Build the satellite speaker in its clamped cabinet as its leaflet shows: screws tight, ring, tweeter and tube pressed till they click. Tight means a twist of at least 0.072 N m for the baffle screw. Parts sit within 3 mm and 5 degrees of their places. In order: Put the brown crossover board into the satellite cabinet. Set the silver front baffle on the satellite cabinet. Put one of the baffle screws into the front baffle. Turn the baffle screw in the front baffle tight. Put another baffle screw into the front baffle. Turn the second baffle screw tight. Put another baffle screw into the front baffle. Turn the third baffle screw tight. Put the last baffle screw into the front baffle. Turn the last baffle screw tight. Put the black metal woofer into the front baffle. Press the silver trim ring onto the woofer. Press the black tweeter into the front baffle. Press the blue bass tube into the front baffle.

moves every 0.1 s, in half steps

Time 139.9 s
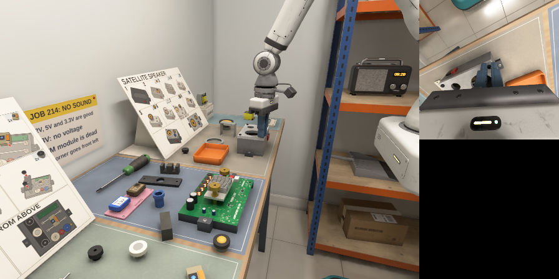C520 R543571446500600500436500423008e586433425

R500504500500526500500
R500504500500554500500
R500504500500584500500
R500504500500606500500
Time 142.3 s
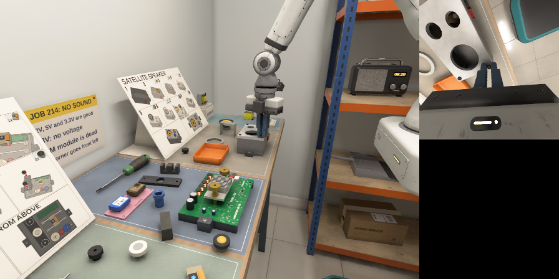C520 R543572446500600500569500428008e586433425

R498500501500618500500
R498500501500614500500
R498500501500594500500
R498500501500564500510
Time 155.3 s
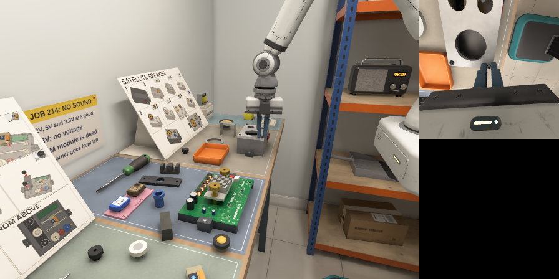C520 R543572446500600499597500475008e586433425

R499500503502618499500
R499500503502618499500
R501500502500618500500
R501500502500620500500
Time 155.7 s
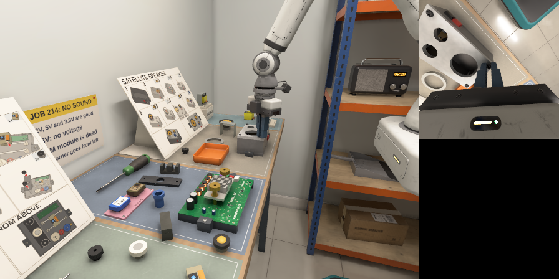C520 R543572446500600499542500409008e586433425

R501500502502616499500
R501500502502594499500
R501500502500562500507
R501500502500512500500
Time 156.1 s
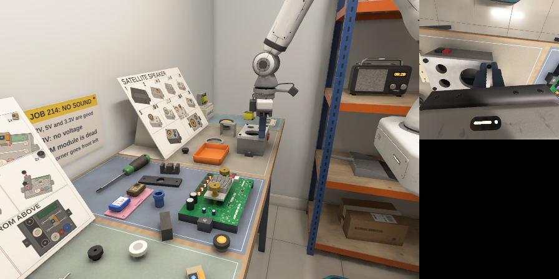C520 R543572446500600500484500401015e586433425

R501500502500462500500
R500498500501420502500
R502498499501394502500
R502500499500382500500
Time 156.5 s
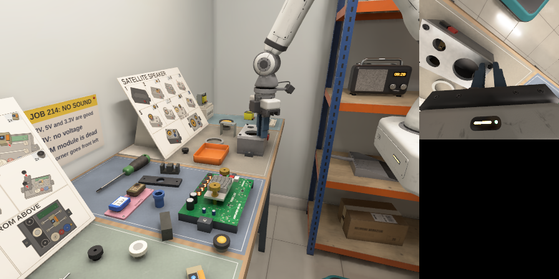C520 R543572446500600500546500411015e586433425

R500500500500380500500
R500500500500382500500
R500500500500382500500
R500500500500382500500
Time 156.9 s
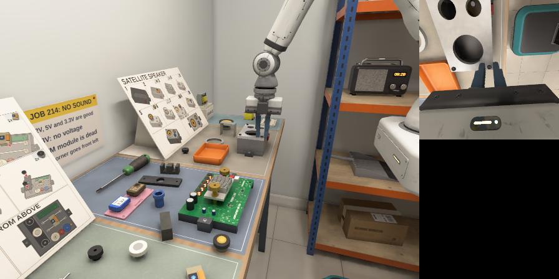C520 R543572446500600500598500480015e586433425

R500500500501382502500
R500498500501382502500
R500498500500382500500
R500500500500380500500
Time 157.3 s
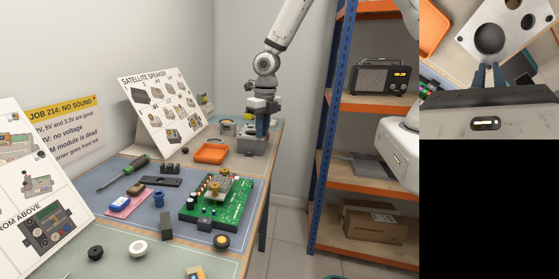C520 R543572446500600500577500563015e586433425

R500500500500380500500
R502500499500382500500
R500500500500382500500
R500500500501382502500
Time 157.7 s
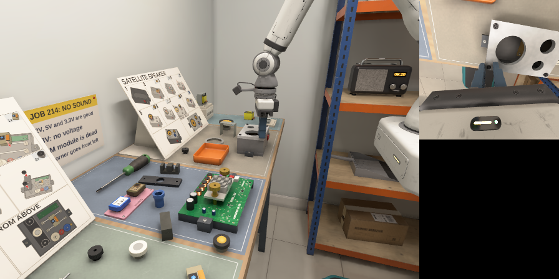C520 R543572446500600500499500600015e586433425

R500500500501382502500
R502500499502382499500
R500500500502380499500
R500498500500380500500
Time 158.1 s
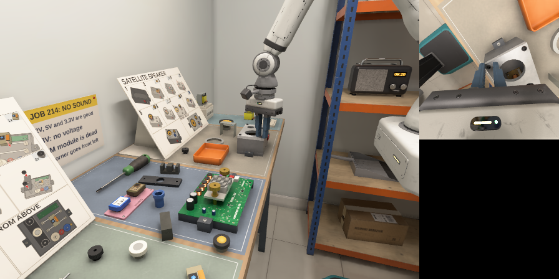C520 R543572446500600500421500562015e586433425

R500498500500382500500
R500500500501382502500
R500500500501382502500
R500500500500382500500
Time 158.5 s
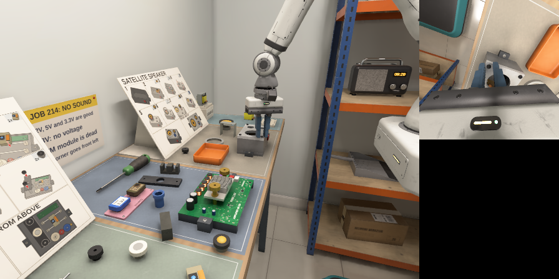C520 R543572446500600500402500478015e586433425

R500500500500386500500
R500500500500406500500
R502498499500432500492
R502498499500464500500
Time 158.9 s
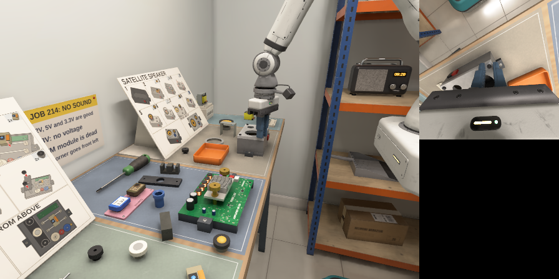C520 R543572446500600500434500425015e586433425

R500500500
hold
R500500500500500500500
hold
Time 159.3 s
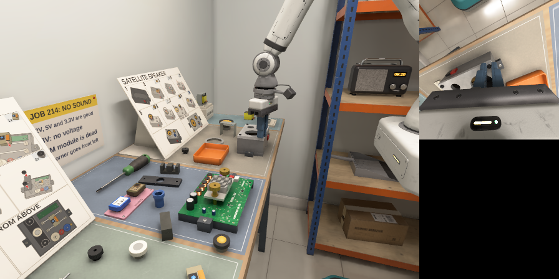C520 R543572446500600500435500424009e586433425

hold
hold
R500500500500500500497
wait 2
R500500500500524500500
R500500500500554500500
R500500500500584500500
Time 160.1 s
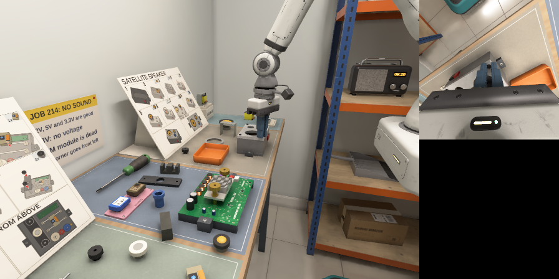C520 R543572446500600500426500433008e586433425

R500500500500606500500
R500500500500616500500
R500500500500618500500
R500500500500618500500
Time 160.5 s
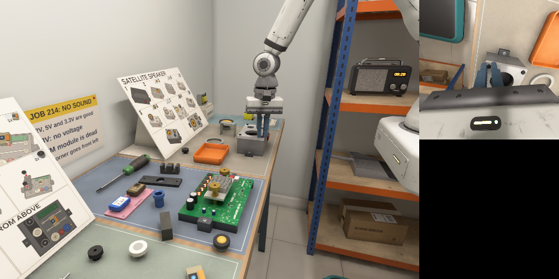C520 R543572446500600500401500516008e586433425

R500500500500618500500
R500500500500618500500
R498500501498618501500
R498500501498620501500
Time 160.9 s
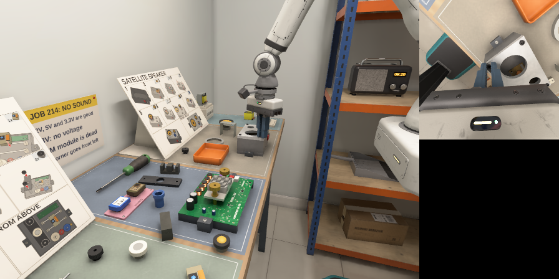C520 R543572446500600500441500581008e586433425

R498500501500620500500
R498500501500618500500
R498500501500618500500
R498500501500618500500
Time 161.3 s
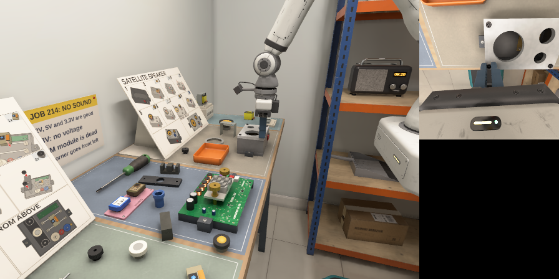C520 R543572446500600500536500593008e586433425

R498500501500618500500
R499500503500618500500
R499500503500618500500
R499500503500618500500
